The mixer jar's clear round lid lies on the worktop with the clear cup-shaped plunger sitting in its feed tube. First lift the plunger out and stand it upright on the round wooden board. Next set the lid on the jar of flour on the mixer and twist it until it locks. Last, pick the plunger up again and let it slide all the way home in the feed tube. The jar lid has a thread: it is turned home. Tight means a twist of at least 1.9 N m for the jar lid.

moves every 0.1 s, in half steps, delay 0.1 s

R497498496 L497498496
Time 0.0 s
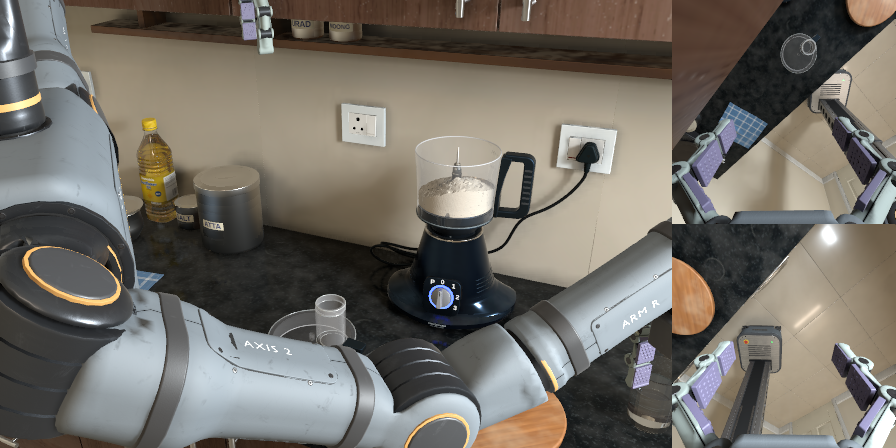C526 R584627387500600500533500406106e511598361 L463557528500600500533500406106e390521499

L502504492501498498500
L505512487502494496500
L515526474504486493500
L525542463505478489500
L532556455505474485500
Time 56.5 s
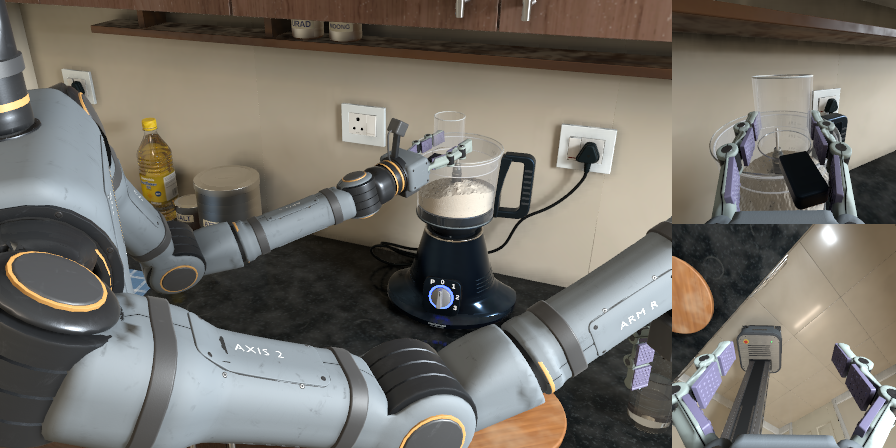C526 R583626386500600500533500406106e512597362 L546607546575485564565501424055e431626478

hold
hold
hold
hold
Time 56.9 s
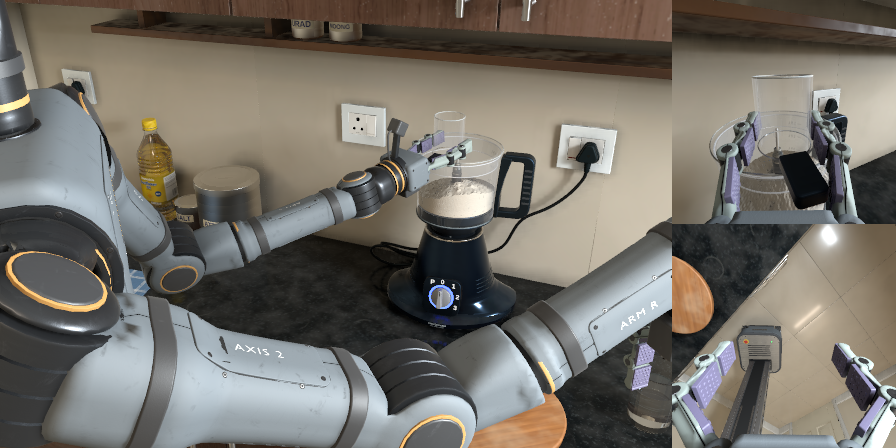C526 R583626386500600500533500406106e512597362 L546607546575485564565501424055e431626478

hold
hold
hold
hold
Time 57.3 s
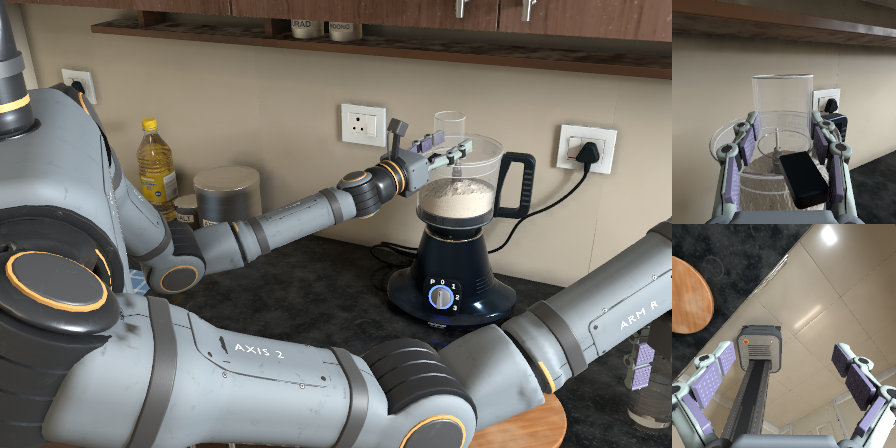C526 R583626386500600500533500406106e512597362 L546607546575485564565501424055e431626478

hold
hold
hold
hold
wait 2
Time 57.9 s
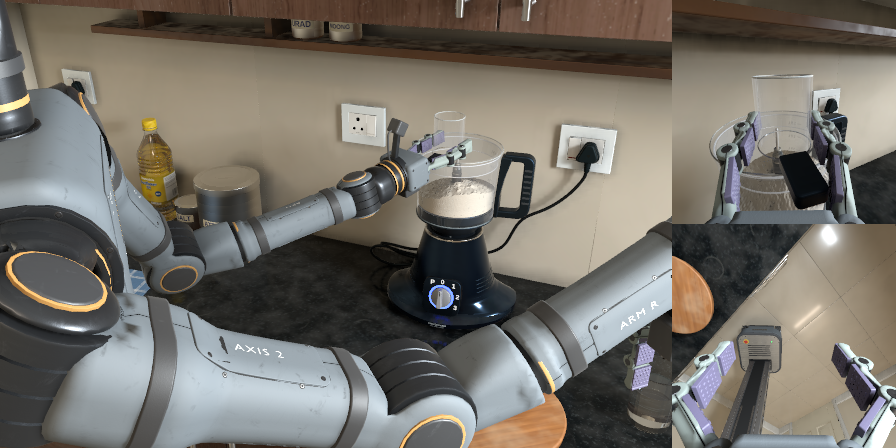C526 R583626386500600500533500406106e512597362 L546607546575485564565501424055e431626478

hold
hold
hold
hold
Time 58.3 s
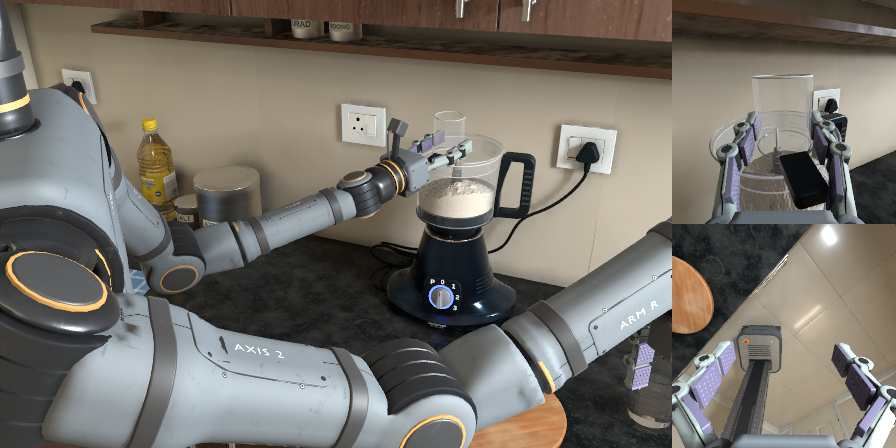C526 R583626386500600500533500406106e512597362 L546607546575485564565501424055e431626478

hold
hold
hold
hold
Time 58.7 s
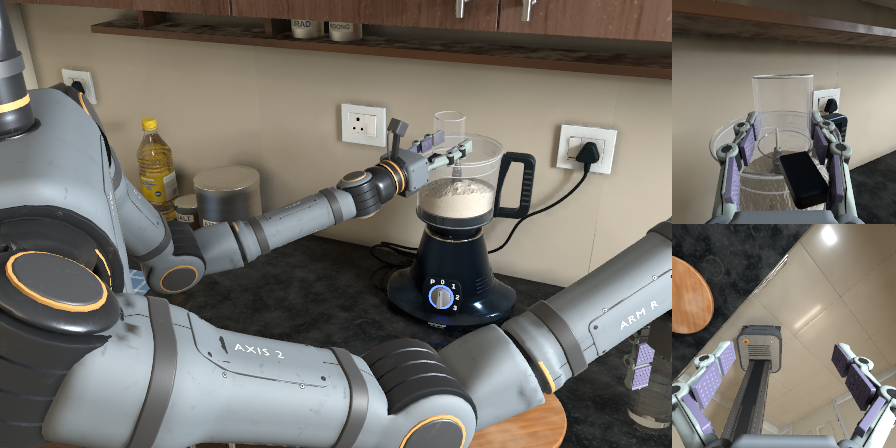C526 R583626386500600500533500406106e512597362 L546607546575485564565501424055e431626478

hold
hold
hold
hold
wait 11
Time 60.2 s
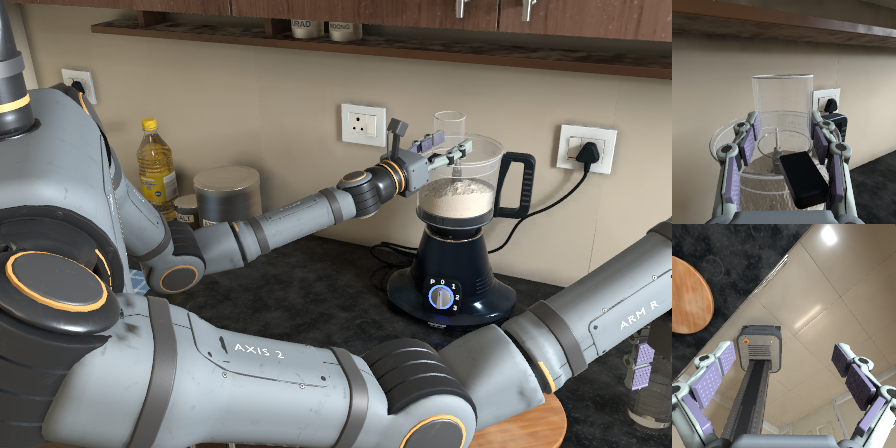C526 R583626386500600500533500406106e512597362 L546607547575485564565501424055e431626478

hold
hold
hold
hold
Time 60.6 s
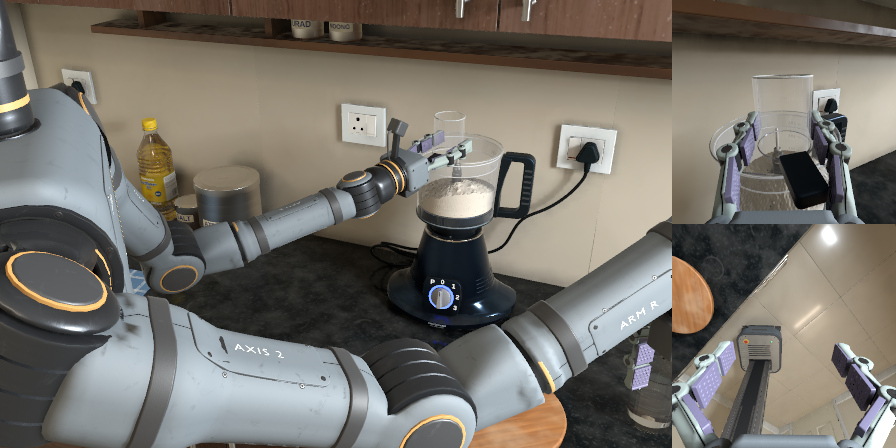C526 R583626386500600500533500406106e512597362 L546607547575485564565501424055e431626478

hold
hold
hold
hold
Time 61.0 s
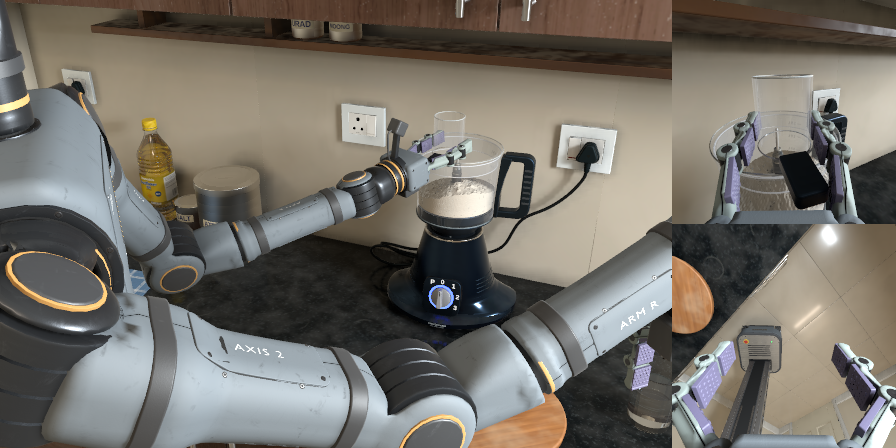C526 R583626386500600500533500406106e512597362 L546607547575485564565501424055e431626478

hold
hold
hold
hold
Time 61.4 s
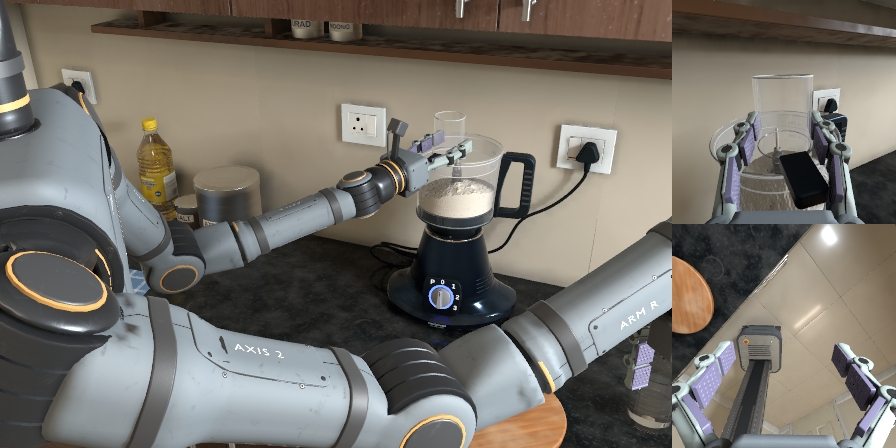C526 R583626386500600500533500406106e512597362 L546607547575485564565501424055e431626478

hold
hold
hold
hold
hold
